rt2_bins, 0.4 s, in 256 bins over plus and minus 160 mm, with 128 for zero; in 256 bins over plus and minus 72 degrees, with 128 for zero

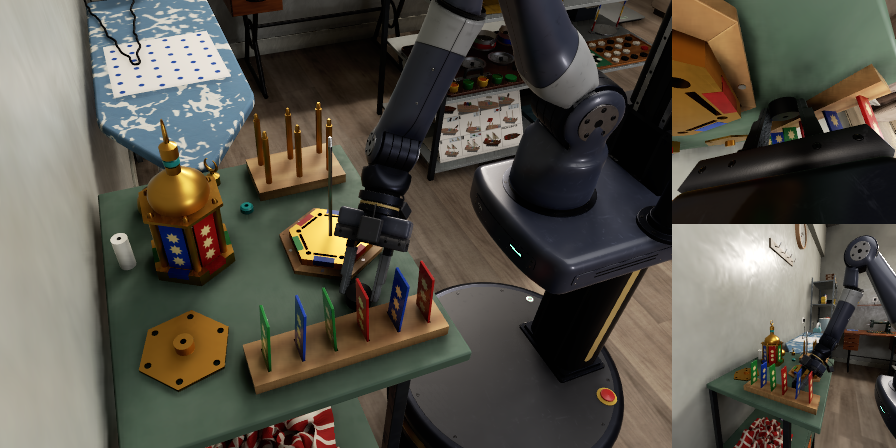R 462 89 18, 43 54 -72, -78 63 0, 39. Base. Camera 693 602 683, -25 -68 -68, -94 34 0

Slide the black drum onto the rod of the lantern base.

0 128 127 141 128 128 128 255 128 128 128
